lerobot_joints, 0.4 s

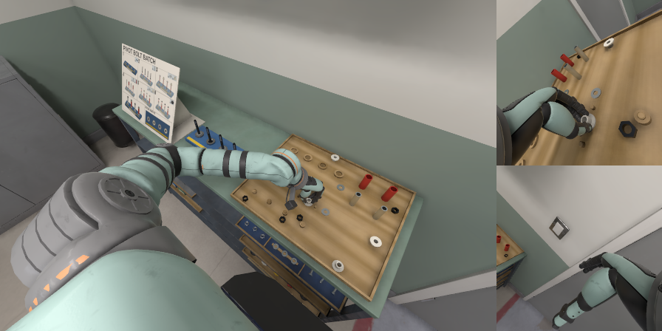R joints 103 99 -51 106 140 -117 75, 405 -352 507, 0 0 -100, 100 0 0, 81, tips 13 -10 103, 18 89 104, 3 90 105. L joints 35 50 -49 115 56 -68 47, 437 133 24, 0 -1 -100, -81 59 0, 9, tips 13 -27 105, 21 -49 106, 5 -47 105. Torso joints 280. Base. Head 40 47. Camera 98 51 582, 45 44 -77, 64 -76 -6
{"right_j1.pos": 103.5, "right_j2.pos": 99.1, "right_j3.pos": -51.1, "right_j4.pos": 105.5, "right_j5.pos": 139.6, "right_j6.pos": -116.9, "right_j7.pos": 74.6, "right_grip.pos": 100, "right_thumb_x.pos": 12.6, "right_thumb_y.pos": -10.4, "right_thumb_z.pos": 103.3, "right_index_x.pos": 17.8, "right_index_y.pos": 89.0, "right_index_z.pos": 104.3, "right_middle_x.pos": 3.4, "right_middle_y.pos": 89.6, "right_middle_z.pos": 105.3, "left_j1.pos": 34.6, "left_j2.pos": 49.7, "left_j3.pos": -48.9, "left_j4.pos": 114.8, "left_j5.pos": 56.3, "left_j6.pos": -68.0, "left_j7.pos": 47.0, "left_grip.pos": 11, "left_thumb_x.pos": 12.9, "left_thumb_y.pos": -27.1, "left_thumb_z.pos": 105.0, "left_index_x.pos": 20.7, "left_index_y.pos": -49.3, "left_index_z.pos": 106.2, "left_middle_x.pos": 5.3, "left_middle_y.pos": -47.5, "left_middle_z.pos": 105.4, "t1.pos": 279.7, "forward.pos": 0.0, "left.pos": 0.0, "turn_left.pos": 0.0, "pan.pos": 40.2, "tilt.pos": 46.9}

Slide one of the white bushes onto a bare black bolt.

{"right_j1.pos": 103.5, "right_j2.pos": 99.1, "right_j3.pos": -51.1, "right_j4.pos": 105.6, "right_j5.pos": 139.6, "right_j6.pos": -116.9, "right_j7.pos": 74.6, "right_grip.pos": 100, "right_thumb_x.pos": 12.6, "right_thumb_y.pos": -10.3, "right_thumb_z.pos": 103.3, "right_index_x.pos": 17.8, "right_index_y.pos": 89.0, "right_index_z.pos": 104.3, "right_middle_x.pos": 3.4, "right_middle_y.pos": 89.6, "right_middle_z.pos": 105.3, "left_j1.pos": 35.3, "left_j2.pos": 51.4, "left_j3.pos": -48.2, "left_j4.pos": 116.5, "left_j5.pos": 58.4, "left_j6.pos": -69.1, "left_j7.pos": 47.6, "left_grip.pos": 0, "left_thumb_x.pos": 14.0, "left_thumb_y.pos": -32.8, "left_thumb_z.pos": 103.8, "left_index_x.pos": 20.3, "left_index_y.pos": -45.7, "left_index_z.pos": 105.2, "left_middle_x.pos": 5.1, "left_middle_y.pos": -45.4, "left_middle_z.pos": 104.6, "t1.pos": 279.7, "forward.pos": 0.1, "left.pos": -0.2, "turn_left.pos": 0.0, "pan.pos": 40.2, "tilt.pos": 46.9}
